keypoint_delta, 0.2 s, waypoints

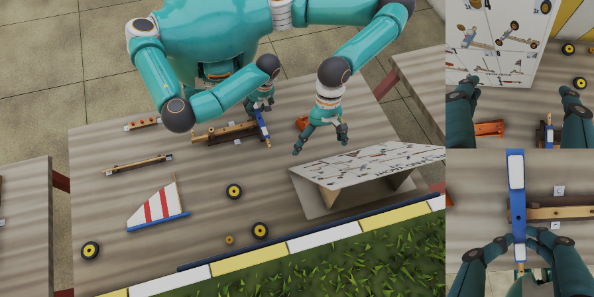R 124 835 512, -2 100 -2, -96 -2 -27, 16, tips 0 -17 145, 12 16 146, -12 16 146. L 286 709 313, 11 91 -41, -96 0 -26, 126, tips 0 75 145, 12 -74 147, -12 -74 147. Base. Camera 1715, 0 92 39, 100 0 0

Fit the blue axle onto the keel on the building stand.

R500505500486499496515500504t500524488i500480492m500481492 L500500500 B500500500
